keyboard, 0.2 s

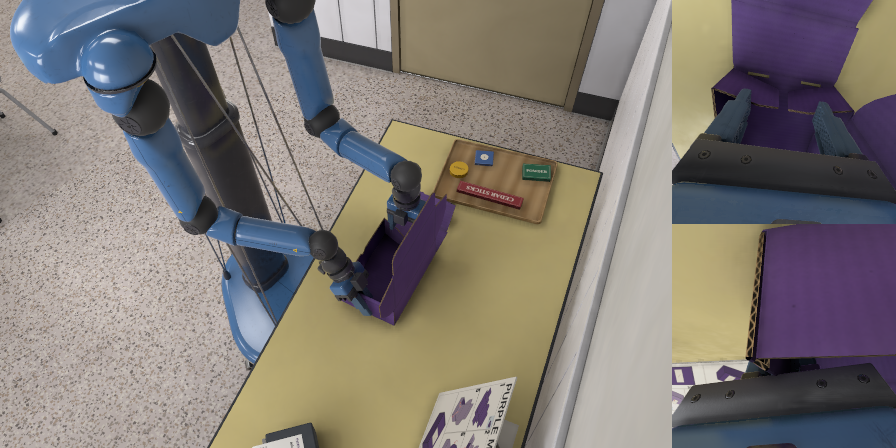R -66 1394 724, 44 82 -36, 50 11 86, 18. L 50 1344 932, 0 100 -1, 86 0 -51, 74. Base. Camera 2189, -9 81 58, 99 11 0

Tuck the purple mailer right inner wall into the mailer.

R> a1 f6 x5
